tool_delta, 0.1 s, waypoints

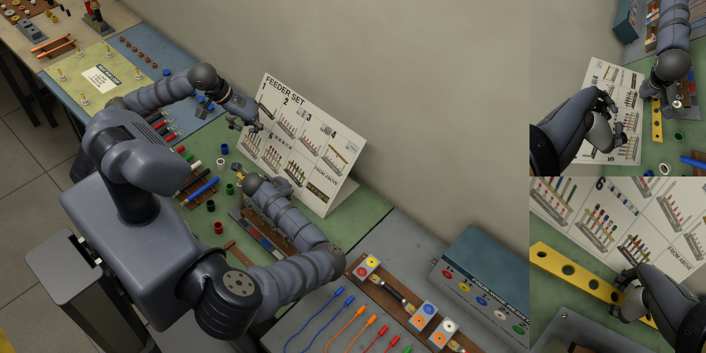R 37 1205 810, 0 100 -1, 72 0 69, 28, tips 15 24 124, 24 67 125, 7 67 125, -10 40 62, -21 40 56. L -56 960 887, 2 99 12, -98 0 20, 9, tips 17 -30 106, 18 -64 108, 6 -44 74, -10 -40 66, -22 -39 59. Base. Camera 2027, 0 80 60, 100 0 0

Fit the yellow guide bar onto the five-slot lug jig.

R498493444499500500486t503532488i498485495m498485494r500500496l500500497 L500500500500500500501t500500500i500501500m499500500r500500500l500500500 B500500500
